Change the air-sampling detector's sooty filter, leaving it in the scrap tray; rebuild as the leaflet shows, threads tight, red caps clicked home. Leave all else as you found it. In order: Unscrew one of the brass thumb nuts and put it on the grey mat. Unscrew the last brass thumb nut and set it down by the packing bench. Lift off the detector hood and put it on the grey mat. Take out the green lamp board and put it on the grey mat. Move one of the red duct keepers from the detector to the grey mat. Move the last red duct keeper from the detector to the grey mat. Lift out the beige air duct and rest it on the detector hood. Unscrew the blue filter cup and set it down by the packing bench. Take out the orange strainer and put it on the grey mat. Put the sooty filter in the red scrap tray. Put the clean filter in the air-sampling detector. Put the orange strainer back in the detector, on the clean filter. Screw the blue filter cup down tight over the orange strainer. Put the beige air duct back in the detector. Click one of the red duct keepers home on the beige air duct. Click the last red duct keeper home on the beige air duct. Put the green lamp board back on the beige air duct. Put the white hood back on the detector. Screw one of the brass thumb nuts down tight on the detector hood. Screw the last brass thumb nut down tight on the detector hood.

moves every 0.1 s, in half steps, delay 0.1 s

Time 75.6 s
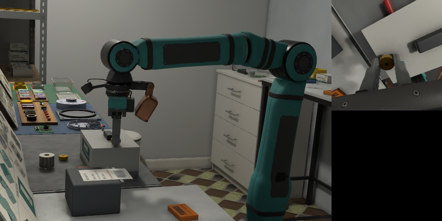C510 R472583583500600500486500599026

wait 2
R502498500
R502488500500500500490
R502468500
R511448496500506500500
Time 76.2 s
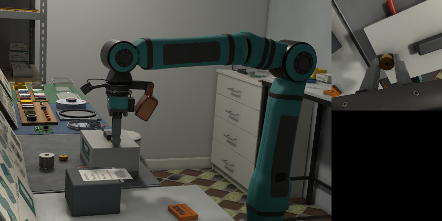C510 R471583583500600500484500599026

R526434486500518500500
R551438471500536500500
R578458457500558500500
R598486443500574500500
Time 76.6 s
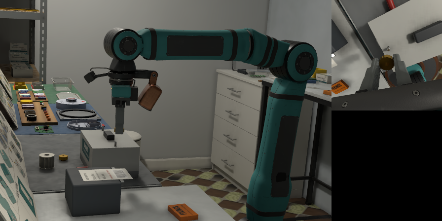C510 R476573580500600500497500600026

R611510434500584500500
R607538438498580500500
R590574448498568500500
R564604465497548499500
